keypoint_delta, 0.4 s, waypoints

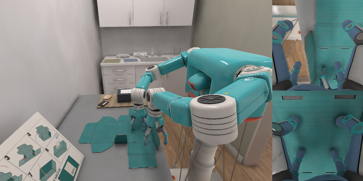R 8 560 747, 0 100 0, 73 0 -69, 85, tips 0 -49 123, 50 0 122, 0 49 122, -49 0 122. L 80 477 549, 0 100 0, -68 0 -74, 110, tips 0 62 123, 62 0 123, 0 -61 123, -62 0 123. Base. Camera 1374, -1 40 92, 100 1 0

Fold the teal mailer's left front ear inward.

R502513500495499504501500498t500500500i499500502m500500501r499500500 L550500481503503510497498503t500500500i500500500m500500500r500500500 B500500500
